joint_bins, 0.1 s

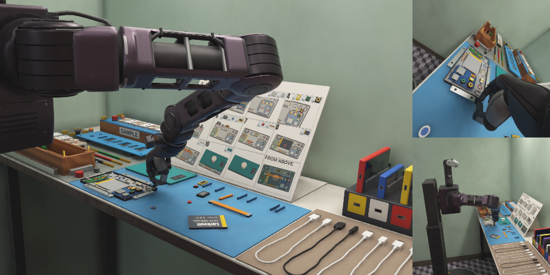R joints 91 31 -120 109 73 -28 10, 420 10 24, -1 -5 -100, 24 97 -5, 0, tips 15 30 90, 15 47 92, 6 37 54, -8 35 48, -18 35 44. Torso joints 640. Base. Camera -247 -711 387, 74 63 -24, 65 -76 3

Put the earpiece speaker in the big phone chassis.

126 124 129 121 145 132 104 2 128 128 128 128 128 128 128 128 128 128 128 128 128 128 128 128 128 128 128
